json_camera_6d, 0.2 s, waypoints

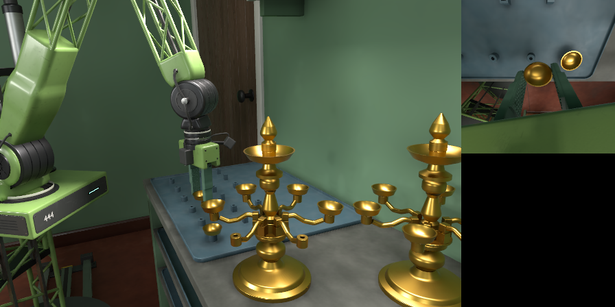R -71 107 879, 5 97 26, 59 18 -79, 44. Base. Camera 1170, -5 -97 -25
{"arm": {"position": [-0.071, 0.107, 0.879], "rotation": [0.807, -0.187, 0.561, 0.589, 0.181, -0.787], "gripper": 0.044}, "base": [0.000, 0.000, 0.000]}

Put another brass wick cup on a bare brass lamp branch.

{"arm": {"position": [-0.033, 0.042, 0.767], "rotation": [0.801, -0.188, 0.568, 0.597, 0.179, -0.782], "gripper": 0.031}, "base": [0.000, 0.000, 0.000]}
